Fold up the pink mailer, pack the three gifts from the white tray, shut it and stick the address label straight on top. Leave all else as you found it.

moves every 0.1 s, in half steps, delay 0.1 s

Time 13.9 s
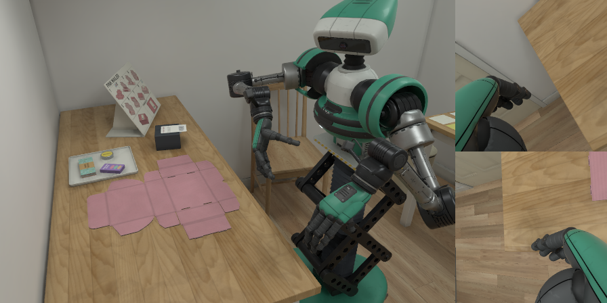C529 R538629470569525432444578472096t515488623i521606624m504606625r487607622l472604602e510617593 L556646409500600500593500537096t515512623i521394624m504394625r487393622l472396602e637654441

R481392497466542354500e519574537
R432382500463542354500e521564528
R386384506459542359500e520556520
R347402520456540359500e521554515
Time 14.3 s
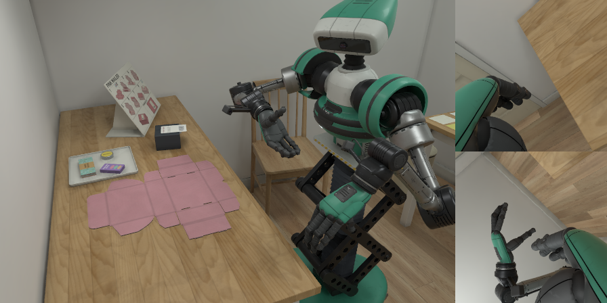C529 R534605468531451418522587456096t515488623i521606624m504606625r487607622l472604602e513631600 L557646409500600500593500537096t515512623i521394624m504394625r487393622l472396602e637654441

R320430540453540356500e524552515
R301466560452540355500e526550516
R295506579448540357500e528550516
R296546597445542360500e530550514
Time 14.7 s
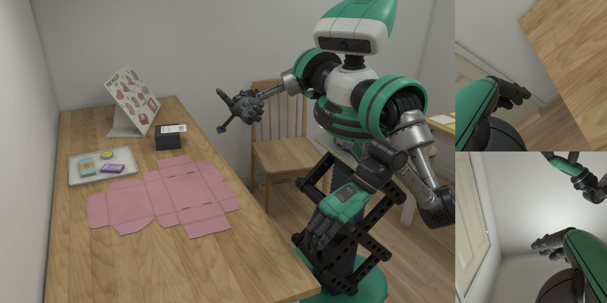C529 R497589476449438440564520426096t515488623i521606624m504606625r487607622l472604602e517640603 L556646409500600500593500537096t515512623i521394624m504394625r487393622l472396602e637654441

R304572609446548368500
R314594613451554378500
R327612619460560388500
R341630633474562397500e506512492
